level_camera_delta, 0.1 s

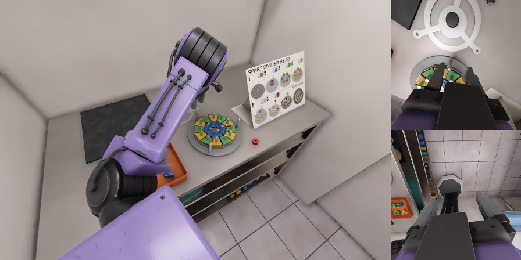R 371 244 -5, 0 100 0, 62 0 -79, 94. L 9 511 642, -11 99 8, 59 0 81, 52. Base. Head 52 48. Camera 629, 0 74 67, 100 0 0

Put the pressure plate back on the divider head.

R500500500 L438503526495501493503 B500500500
